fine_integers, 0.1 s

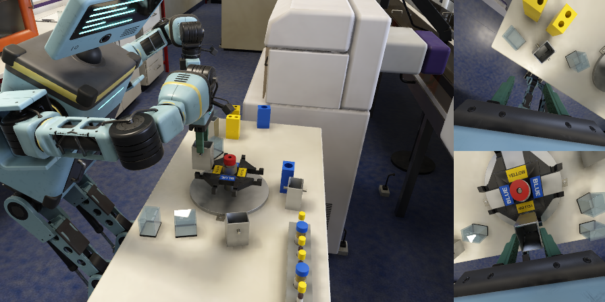R 452 -27 161, 0 0 -100, 0 -100 0, 43. L 330 322 194, 0 0 -100, 36 -93 0, 59. Base. Camera 695 -970 727, -15 84 -52, 98 18 1
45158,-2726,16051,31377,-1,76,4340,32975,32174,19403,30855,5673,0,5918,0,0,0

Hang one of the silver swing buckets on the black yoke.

45159,-2890,15323,31425,130,214,3310,32975,32156,19407,30857,5673,-1,5918,-5,9,0
